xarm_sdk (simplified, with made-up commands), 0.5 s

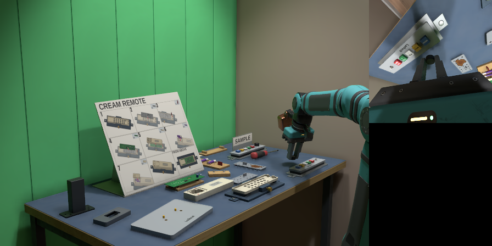R 392 -343 66, 26 -16 -95, 53 85 1, 22. Camera -244 1280 514, 57 -80 -18, -82 -58 -1
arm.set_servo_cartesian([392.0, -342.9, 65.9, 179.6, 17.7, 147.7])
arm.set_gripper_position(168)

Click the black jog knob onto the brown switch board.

arm.set_servo_cartesian([347.4, -465.1, 61.3, 180.2, 17.6, 141.1])
arm.set_gripper_position(0)
